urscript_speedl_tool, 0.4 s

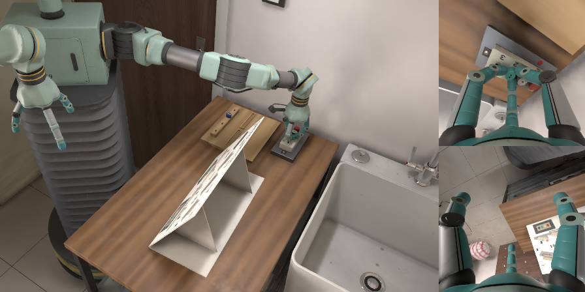R -404 678 746, 0 100 0, 99 0 13, 142, tips 0 -82 147, 71 41 147, -71 41 147. L 321 941 1042, 2 100 -3, -48 3 87, 16, tips 0 15 146, 15 -9 146, -14 -8 146. Base. Camera 1853, 4 70 72, 100 -6 0

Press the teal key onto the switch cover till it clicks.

speedl(in_tool([0.000, 0.000, 0.000, 0.00, 0.00, 0.00]), a=5) # right
rq_move(0) # right
set_thumb([0.000, 0.000, 0.000]) # right
set_index([0.000, 0.000, 0.000]) # right
set_middle([0.000, 0.000, 0.000]) # right
speedl(in_tool([0.000, 0.000, -0.003, 0.00, 0.00, 0.00]), a=5) # left
rq_move(201) # left
set_thumb([0.000, 0.022, 0.002]) # left
set_index([0.011, -0.008, 0.002]) # left
set_middle([-0.012, -0.006, 0.001]) # left
set_base([0.000, 0.000, 0.000])
